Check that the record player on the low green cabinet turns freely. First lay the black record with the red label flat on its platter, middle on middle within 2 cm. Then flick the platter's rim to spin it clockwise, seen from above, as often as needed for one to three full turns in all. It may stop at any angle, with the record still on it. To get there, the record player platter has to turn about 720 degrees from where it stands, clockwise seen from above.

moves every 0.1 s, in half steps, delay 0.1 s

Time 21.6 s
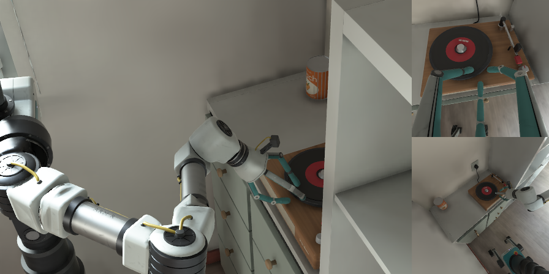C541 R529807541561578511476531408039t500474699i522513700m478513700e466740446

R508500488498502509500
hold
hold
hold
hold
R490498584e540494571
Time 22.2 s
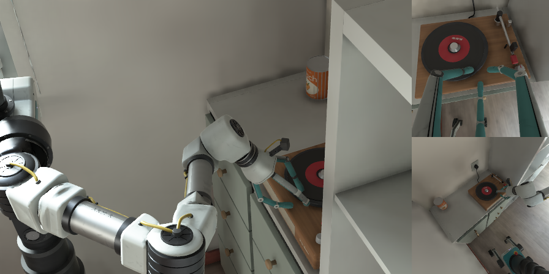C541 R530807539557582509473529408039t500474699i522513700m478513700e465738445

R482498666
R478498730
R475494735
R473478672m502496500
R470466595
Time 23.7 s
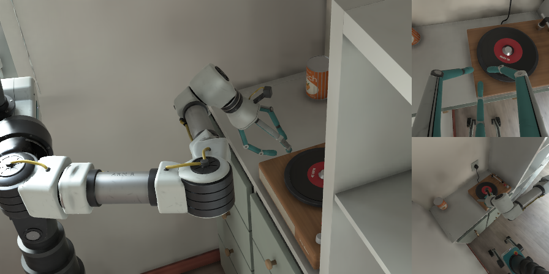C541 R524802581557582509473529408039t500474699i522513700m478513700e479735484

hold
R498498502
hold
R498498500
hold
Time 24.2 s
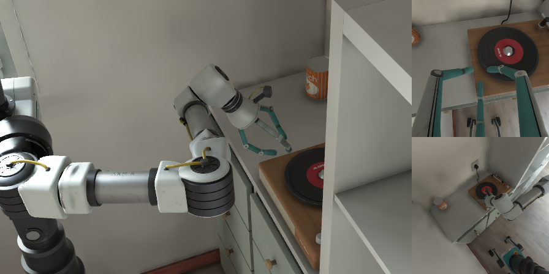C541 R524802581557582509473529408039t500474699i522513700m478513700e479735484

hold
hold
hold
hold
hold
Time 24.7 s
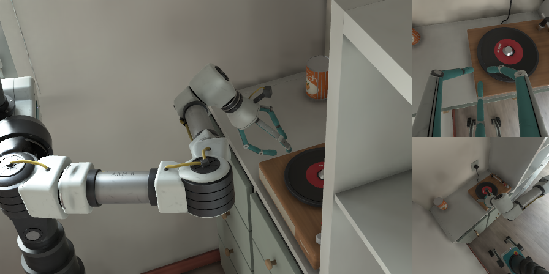C541 R524803581557582509473529408039t500474699i522513700m478513700e479735484

hold
hold
hold
hold
hold
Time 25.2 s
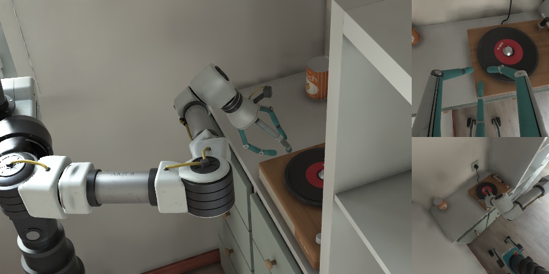C541 R524803581557582509473529408039t500474699i522513700m478513700e479735484

hold
hold
R495500479
R491502453
R488506419
R487508398
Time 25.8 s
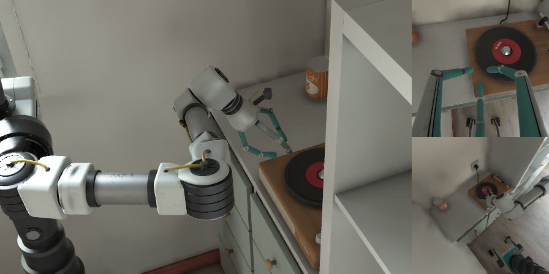C541 R523803578557582509473529408039t500474699i522513700m478513700e479735481

R493508385
R502508381
R513508382
R524510386
R530508395
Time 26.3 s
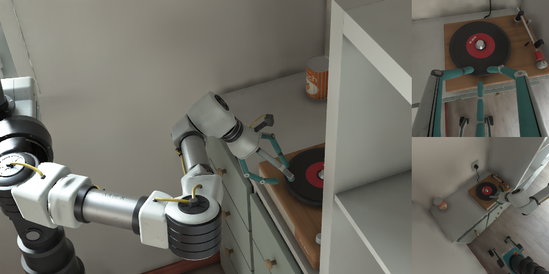C541 R523805555557582509473529408039t500474699i522513700m478513700e472737458

R530510407
R525508431
R521506454
R513502477e488496484
R504500507
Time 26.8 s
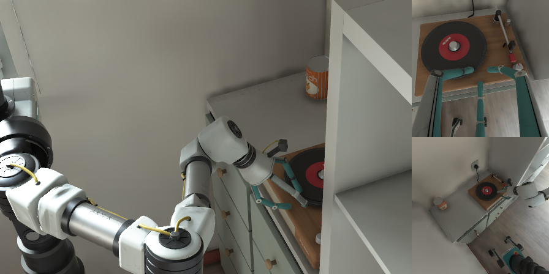C541 R529807537557582509473529408039t500474699i522513700m478513700e464738443

R493498596
R484498692
R479498761
R472494769
R470478685
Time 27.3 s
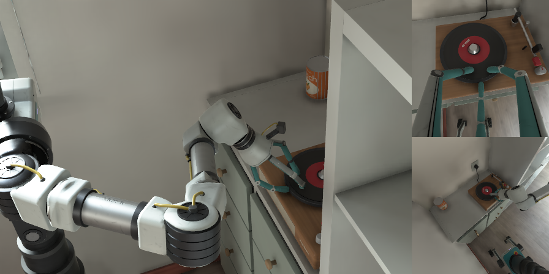C541 R528808559556582509473528408042t500474699i522513700m475518700e475737464

R468466587
R476462513
hold
hold
hold
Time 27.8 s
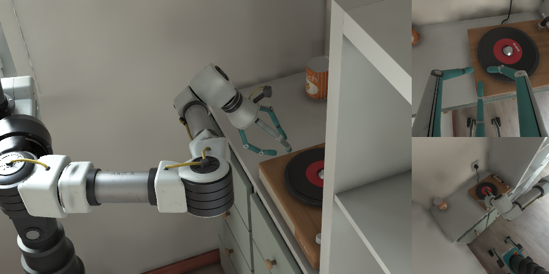C541 R524803581557582509473529408039t500474699i522513700m478513700e479736484

hold
hold
R497498503
hold
hold
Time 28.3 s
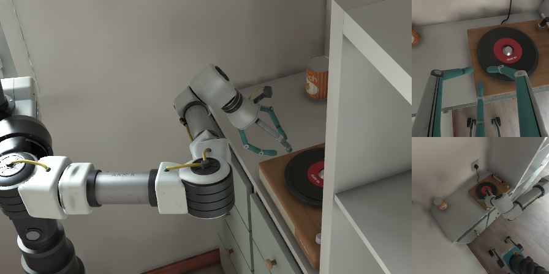C541 R524803581557582509473529408039t500474699i522513700m478513700e479736484

hold
hold
hold
hold
hold
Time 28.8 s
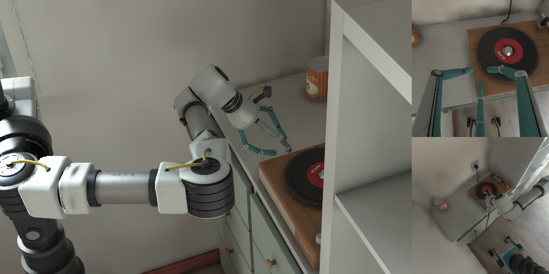C541 R524803581557582509473529408039t500474699i522513700m478513700e479736484

hold
R498472500500500498500t500499500i501500500m499501500
R496448499501500496500t500497500i502501500m498501500
R492426494501500494500t500492500i507504500m493504500
R487422487500500492500t500488500i511507500m489506500
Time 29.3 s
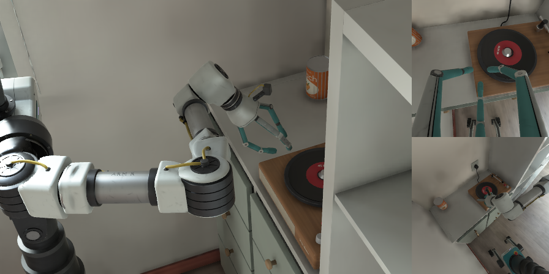C541 R524799581557581509474529408041t500473699i523513700m477514700e479734483

R483420481500500492500t500485500i514508500m486508500
R483422477500500492500t500484500i515508500m485509500
R482422475500500492500t500483500i515508500m485509500e489458468
R482426475501500494500t500483500i515509500m485509500e487458470
R483432479501500494500t500484500i515509500m485508499
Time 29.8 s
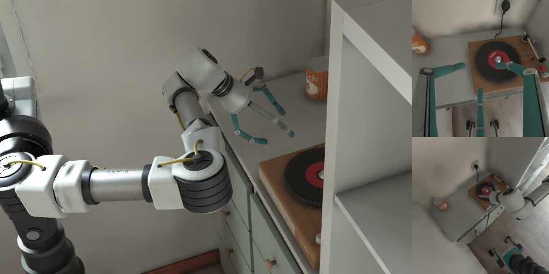C541 R521783577562578510475531408089t500449700i544525700m456526700e478726479

R486442483501502494500t500484500i515509500m485508499
R490464490t500484500i515508500m485508500
R495480495t500484500i514508500m486509500
Rt500484500i514508500m486509500
Rt500484500i514508500m486508500
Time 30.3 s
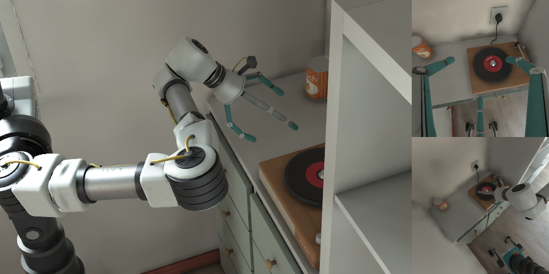C541 R519773574565575510476533409146t500420700i569540700m431540700e476720475

Rt500489500m490505500
hold
Ri501501500
hold
hold
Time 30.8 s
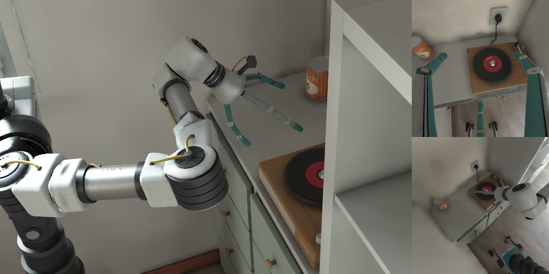C541 R519772573565575510476533409175t500404700i583548700m416548700e476720475

hold
hold
hold
hold
hold
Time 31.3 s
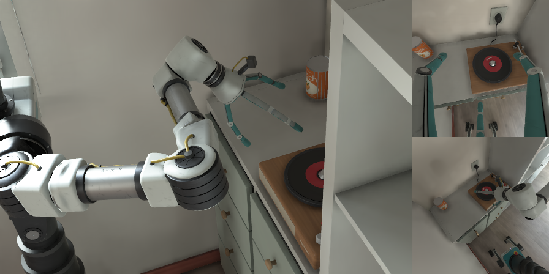C541 R519772573565575510476533409175t500404700i583548700m416548700e476720475

done
